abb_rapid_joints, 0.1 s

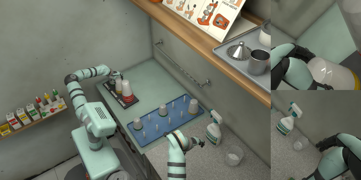R joints 111 95 -56 112 139 -116 85, 411 -296 439, 0 0 -100, 100 0 0, 81, tips 13 -10 103, 18 89 104, 3 90 105. L joints 84 112 -105 85 127 -34 -1, 426 633 130, 0 0 -100, -98 -20 0, 53, tips 13 -6 105, 18 -72 105, 3 -71 106. Torso joints 254. Base. Camera 4 -737 1478, 26 64 -72, 87 -48 -12
T_ROB_R: MoveAbsJ [111.0,95.2,-56.3,112.0,138.7,-116.0,84.6], vmax, fine, tool0;
T_ROB_R: g_MoveTo 80.6;
T_ROB_R: Set_thumb [12.6,-10.3,103.3];
T_ROB_R: Set_index [17.8,89.0,104.3];
T_ROB_R: Set_middle [3.4,89.6,105.3];
T_ROB_L: MoveAbsJ [83.7,111.5,-105.5,85.3,127.5,-33.6,-1.2], vmax, fine, tool0;
T_ROB_L: g_MoveTo 53.3;
T_ROB_L: Set_thumb [13.1,-5.9,104.7];
T_ROB_L: Set_index [17.6,-72.0,105.5];
T_ROB_L: Set_middle [3.3,-71.4,105.6];
Set_torso [254.1];
Set_base [0.0,0.0,0.0];

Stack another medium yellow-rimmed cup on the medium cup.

T_ROB_L: MoveAbsJ [84.0,111.9,-104.9,85.4,127.4,-34.6,-0.7], vmax, fine, tool0;
T_ROB_L: g_MoveTo 54.7;
T_ROB_L: Set_thumb [13.0,-4.8,104.7];
T_ROB_L: Set_index [17.7,-73.1,105.5];
T_ROB_L: Set_middle [3.3,-72.4,105.5];
